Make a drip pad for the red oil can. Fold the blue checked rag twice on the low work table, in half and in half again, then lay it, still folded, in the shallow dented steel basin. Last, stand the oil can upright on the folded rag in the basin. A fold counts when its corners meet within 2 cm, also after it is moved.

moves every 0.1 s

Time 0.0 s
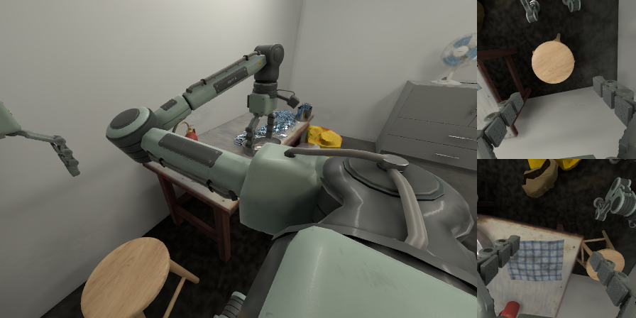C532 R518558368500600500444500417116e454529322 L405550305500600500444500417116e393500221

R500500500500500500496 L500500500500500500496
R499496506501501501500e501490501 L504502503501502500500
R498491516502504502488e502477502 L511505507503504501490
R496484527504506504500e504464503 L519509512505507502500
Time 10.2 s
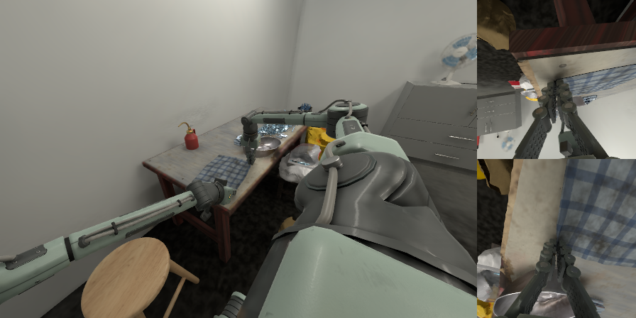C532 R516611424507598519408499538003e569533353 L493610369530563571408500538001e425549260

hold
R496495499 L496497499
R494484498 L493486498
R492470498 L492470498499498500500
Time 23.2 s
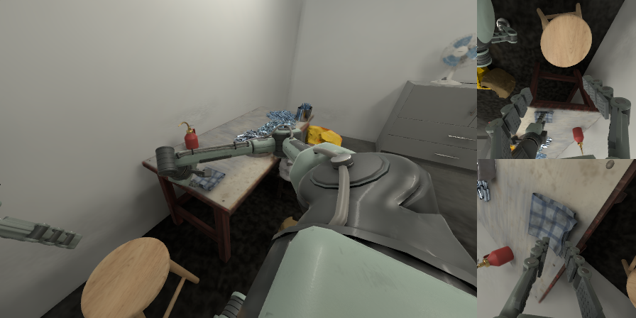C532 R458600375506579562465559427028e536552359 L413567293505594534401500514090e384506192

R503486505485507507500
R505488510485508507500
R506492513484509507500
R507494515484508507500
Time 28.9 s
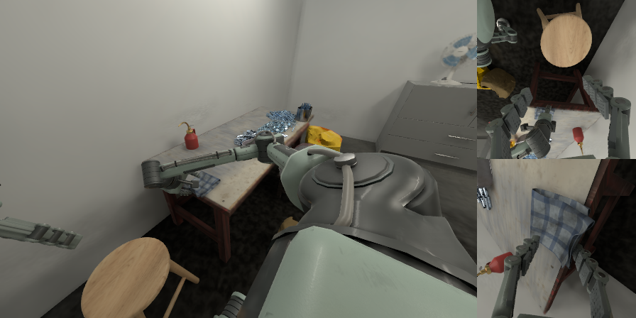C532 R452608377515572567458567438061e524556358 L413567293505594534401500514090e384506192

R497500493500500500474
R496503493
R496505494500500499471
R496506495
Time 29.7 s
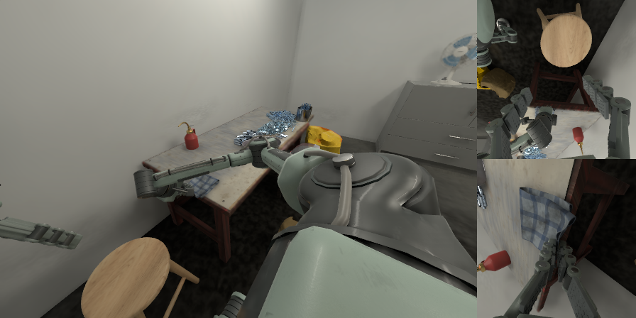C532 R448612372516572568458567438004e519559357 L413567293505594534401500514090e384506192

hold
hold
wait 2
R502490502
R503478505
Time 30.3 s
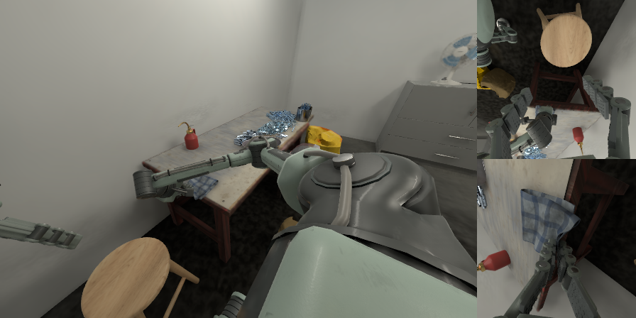C532 R449611372516572568459567438004e519559357 L413567293505594534401500514090e384506192

R505470507e505484506
R507466509500502500500
R511461513499504501500
R516458518498505501500
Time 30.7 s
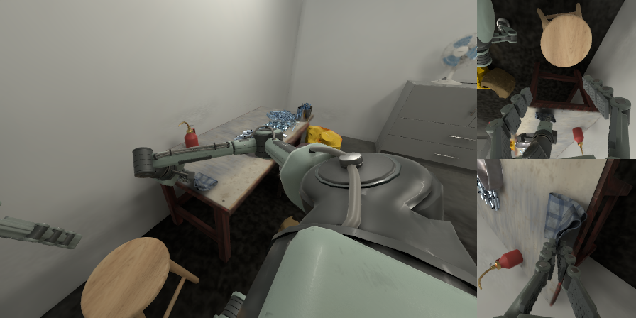C532 R452596376517573566456566439004e523552360 L413567293505594534401500514090e384506192

R519458521498506501500e516476506
R520459522498506502500e518470506
R524462525498506502500e522473504
R528468528498507502500e524482501
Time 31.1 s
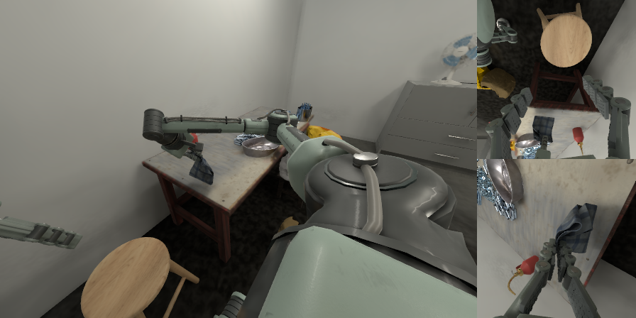C532 R461578386520576562449562440004e532540362 L413567293505594534401500514090e384506192

R532478532498507502500e528486499
R535487535499506501500
R537494536499505501500
R537497535499505501500
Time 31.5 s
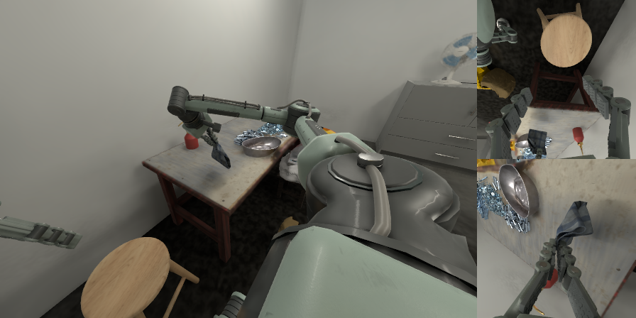C532 R476571401524578558442559444004e545536361 L413567293505594534401500514090e384506192

R538499536500505502500
R537499536500505502500
R538499536499506501500
R538499535499506501500
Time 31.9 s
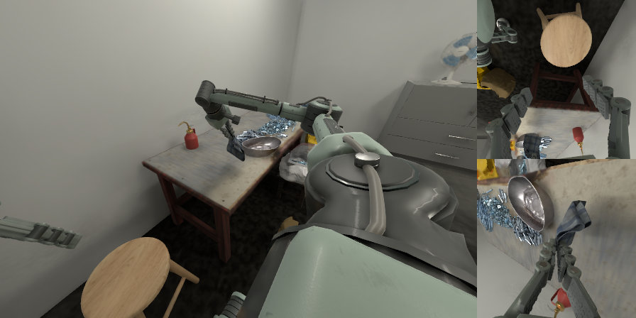C532 R493570417527580554437557448004e557533358 L413567293505594534401500514090e384506192

R537499535500505502500
R537499536500505502500
R537499536499505501500
R537499535499505501500
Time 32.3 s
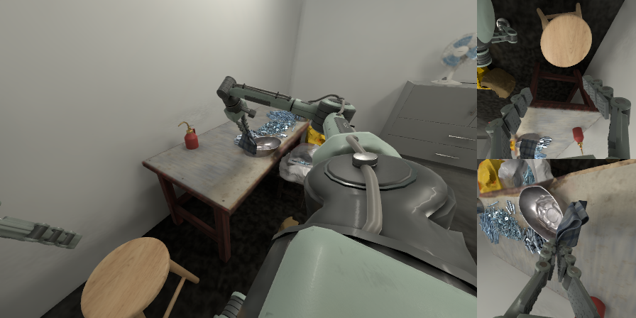C532 R507570431529581551432554451004e562532356 L413567293505594534401500514090e384506192

R537499535500505502500
R537499536500505502500
R537499536500505501500
R536499536500505501500e491498505
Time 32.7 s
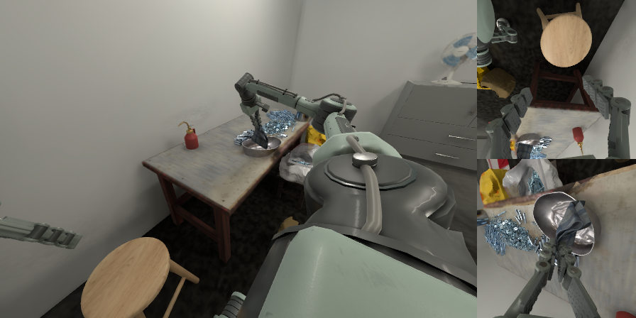C532 R526570448531583546426551456004e562532356 L413567293505594534401500514090e384506192

R535499534500505501500
R532498531500505501500
R524499524
R515499516501502500500
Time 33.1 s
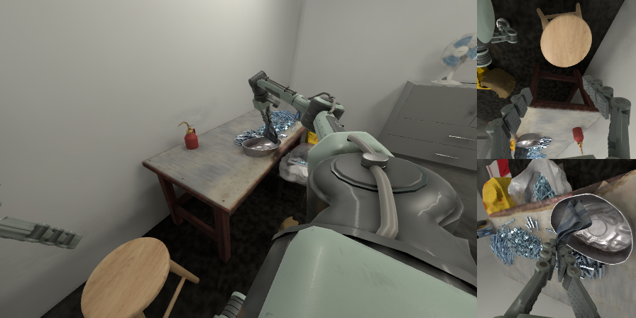C532 R540570462532585543422549461004e555531359 L413567293505594534401500514090e384506192

R506499508
hold
hold
hold
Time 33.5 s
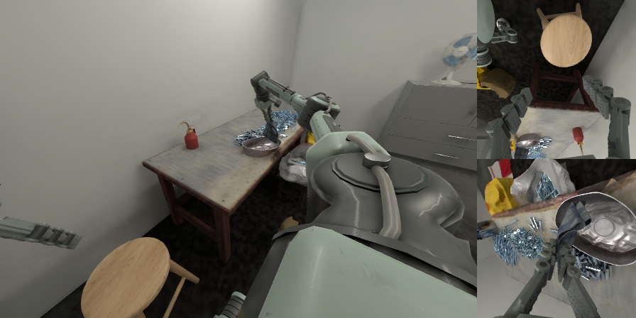C532 R542569464533584543422550462004e553531359 L413567293505594534401500514090e384506192

R500500500
hold
hold
hold
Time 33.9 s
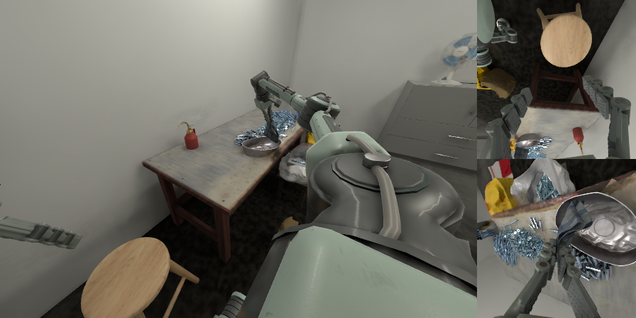C532 R542569464533584543422550462004e553531359 L413567293505594534401500514090e384506192

hold
hold
hold
hold
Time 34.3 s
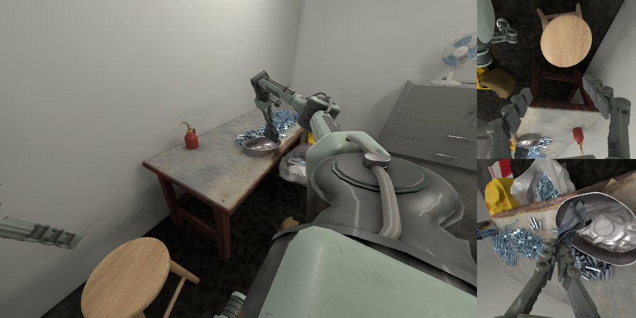C532 R542569464533584543422550462004e553531359 L413567293505594534401500514090e384506192

hold
hold
hold
hold
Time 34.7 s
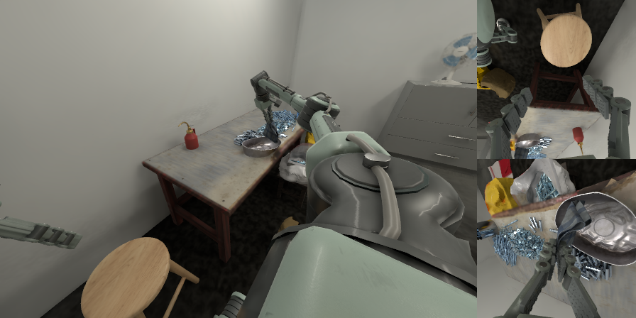C532 R542569464533584543422550462004e553531359 L413567293505594534401500514090e384506192

hold
hold
hold
R501510503
R502520505
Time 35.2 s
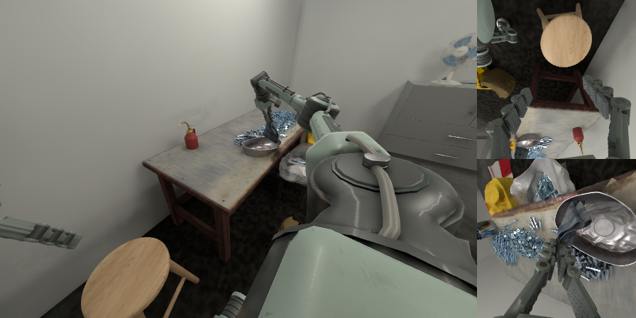C532 R542570464533584543422550462004e553532359 L413567293505594534401500514090e384506192

R502528506
R500530505
R494529503
R488527500
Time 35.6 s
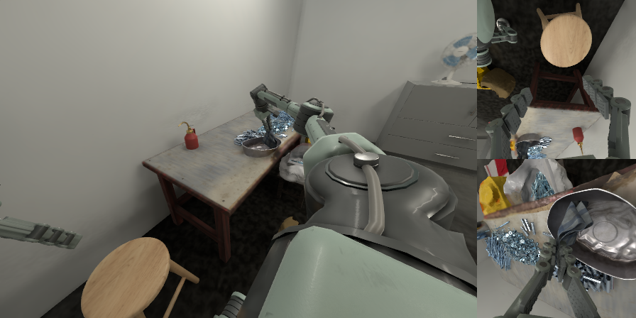C532 R541583466533584543422550462004e550535360 L413567293505594534401500514090e384506192

R484525497
R483524496
R482523496
R481522496
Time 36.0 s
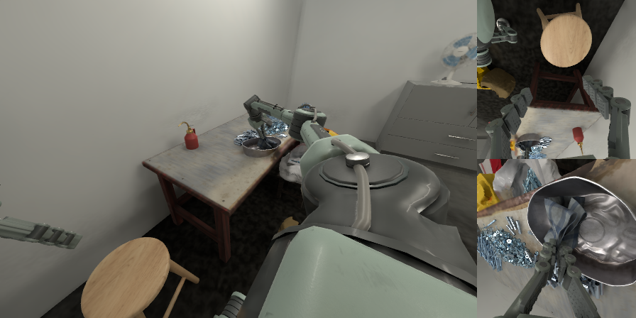C532 R534594465533584543422550462004e548539360 L413567293505594534401500514090e384506192

R483519496
R485517496
R487516497e493503501
R488516497
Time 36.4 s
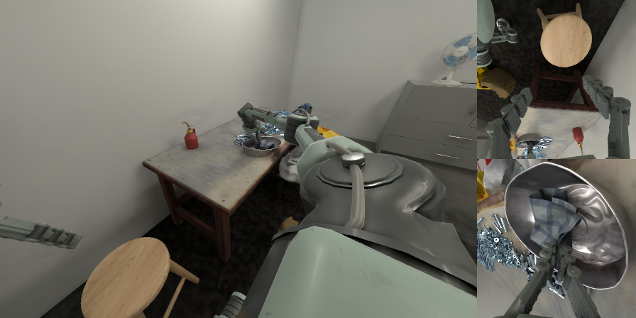C532 R527602463533584543422550462004e544542361 L413567293505594534401500514090e384506192

R490514497
R492511497500500501510
R494505498500500500508
R496499498499500500518
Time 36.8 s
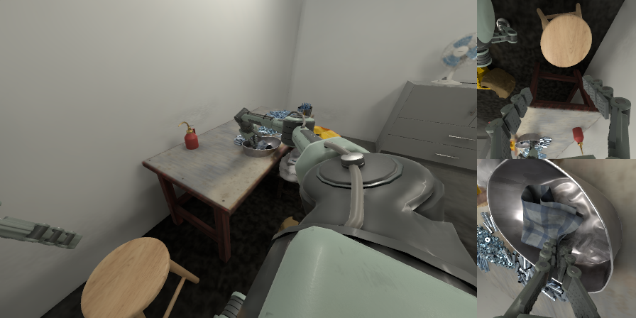C532 R523607462533584544422550462004e542543361 L413567293505594534401500514090e384506192

R498496499
R499496499
hold
hold
